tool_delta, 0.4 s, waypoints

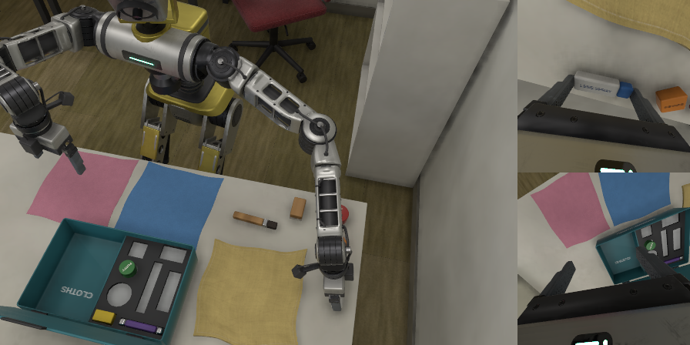R -464 822 604, 0 100 0, 92 0 -39, 110. L 199 1109 409, 20 98 -3, 12 1 99, 100. Base. Camera 1132, 0 82 57, 100 0 0

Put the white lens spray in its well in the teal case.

R500500500 L498500492500500500494 B500500500
